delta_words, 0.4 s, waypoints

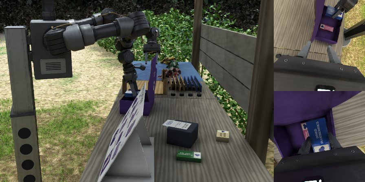R -6 445 1577, 26 97 -5, -18 0 -98, 57. L 96 312 1834, -5 83 -56, -99 2 11, 55. Base. Camera 562, 0 27 96, 100 -1 0

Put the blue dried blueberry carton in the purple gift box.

R right 8 down 57 near 1 close 2 L right 0 B500500500
